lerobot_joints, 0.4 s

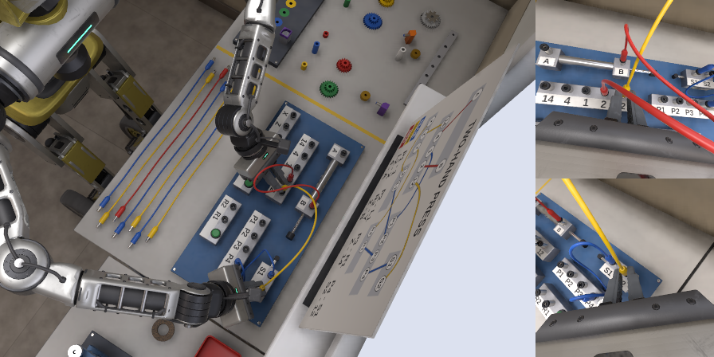R joints 84 39 -97 63 114 -43 -37, 645 -198 82, 42 49 -77, 75 -66 0, 11. L joints 92 19 -108 94 49 -63 85, 566 32 87, 64 -6 -77, -10 -99 0, 10. Torso joints 337. Base. Camera 649 -335 1163, -10 32 -94, 86 50 8
{"right_j1.pos": 83.8, "right_j2.pos": 39.1, "right_j3.pos": -97.1, "right_j4.pos": 62.8, "right_j5.pos": 114.3, "right_j6.pos": -43.3, "right_j7.pos": -37.2, "right_grip.pos": 10, "left_j1.pos": 92.2, "left_j2.pos": 19.4, "left_j3.pos": -108.5, "left_j4.pos": 93.7, "left_j5.pos": 48.6, "left_j6.pos": -62.5, "left_j7.pos": 84.9, "left_grip.pos": 10, "t1.pos": 336.8, "forward.pos": 0.0, "left.pos": 0.0, "turn_left.pos": 0.0}

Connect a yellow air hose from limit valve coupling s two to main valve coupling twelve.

{"right_j1.pos": 82.2, "right_j2.pos": 38.3, "right_j3.pos": -96.4, "right_j4.pos": 60.9, "right_j5.pos": 114.6, "right_j6.pos": -43.0, "right_j7.pos": -38.7, "right_grip.pos": 0, "left_j1.pos": 89.0, "left_j2.pos": 18.3, "left_j3.pos": -109.4, "left_j4.pos": 90.4, "left_j5.pos": 48.3, "left_j6.pos": -61.1, "left_j7.pos": 83.6, "left_grip.pos": 0, "t1.pos": 336.2, "forward.pos": 0.1, "left.pos": 0.0, "turn_left.pos": 0.0}
